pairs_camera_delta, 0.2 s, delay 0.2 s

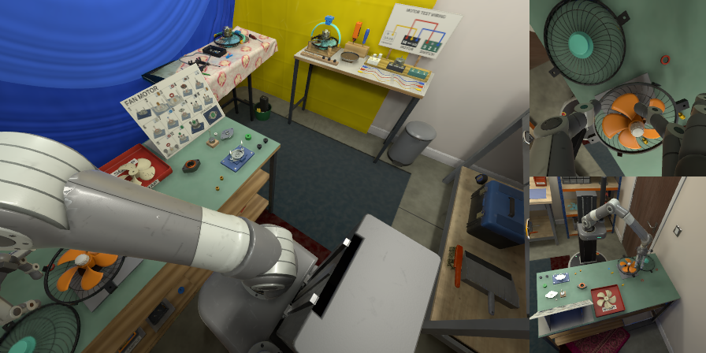R -619 300 543, -1 58 81, -47 -72 51, 56, tips 0 -40 176, 30 124 158, 0 39 178, -30 124 157. Base. Camera 777, 0 -59 -81

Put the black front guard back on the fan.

position x=-21 y=+61 z=-19 rotation rx=+0.2 ry=-9.7 rz=-13.0 grip=+1 thumb thumb_x=+0 thumb_y=+0 thumb_z=+0 index index_x=+0 index_y=+1 index_z=-1 middle middle_x=+0 middle_y=+1 middle_z=+0 ring ring_x=+0 ring_y=+0 ring_z=+0 | base forward=+0 left=+0 turn_left=+0.0
